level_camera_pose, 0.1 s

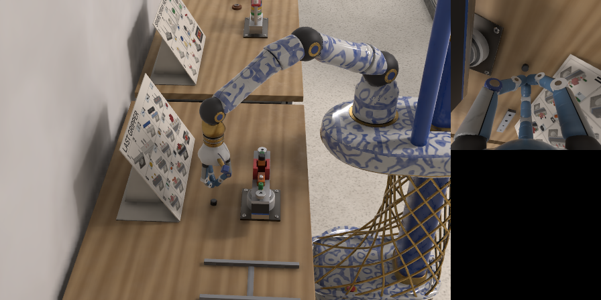R -52 1192 1439, -1 100 0, -99 -1 15, 1, tips 0 -7 144, 8 5 143, -8 5 143. Base. Camera 2142, -1 60 80, 100 2 0
R487798610499600500401499515001t500500500i500500500m500500500 B500500500

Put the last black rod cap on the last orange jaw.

R489793609500600500402500520005t500500503i502501504m498501504
